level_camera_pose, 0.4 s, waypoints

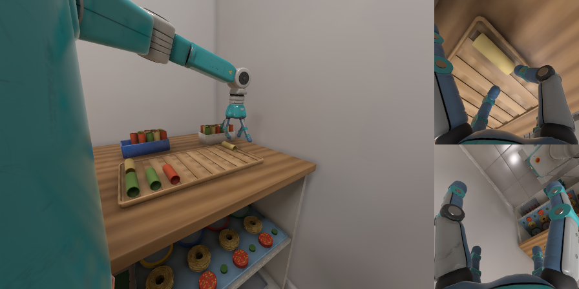R 400 -129 6, 0 100 0, -64 0 77, 126, tips 0 -73 123, 72 0 123, 0 72 123, -72 0 123. L 70 141 581, -3 100 6, 84 -1 54, 33, tips 0 23 123, 96 0 109, 0 -23 123, -90 0 114. Base. Head 50 17. Camera 218, 0 30 96, 100 0 0
R600468252500600500436500577126t500500500i500500500m500500500r500500500 L518535395497600506584499554033t500500500i500500500m500500500r500500500 B500500500 E500500

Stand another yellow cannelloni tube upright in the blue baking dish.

L517541396497600506584499554033r496500496 E499500
